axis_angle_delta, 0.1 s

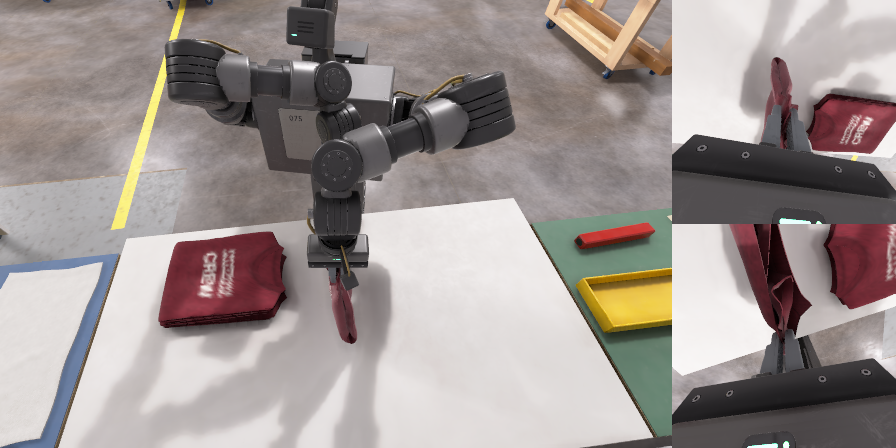R 296 76 326, 0 -2 -100, 16 -99 2, 6. L 523 114 326, -1 -2 -100, 17 -99 2, 10. Base. Camera 868 188 956, -60 -13 -79, -17 98 -3

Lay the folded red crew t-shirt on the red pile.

right position: 0.2 -1.0 2.1; rotation: -0.98 -0.22 0.02 2.5; gripper: 0.4
left position: 0.1 -0.9 2.1; rotation: -0.98 -0.21 -0.01 2.5; gripper: 0.5
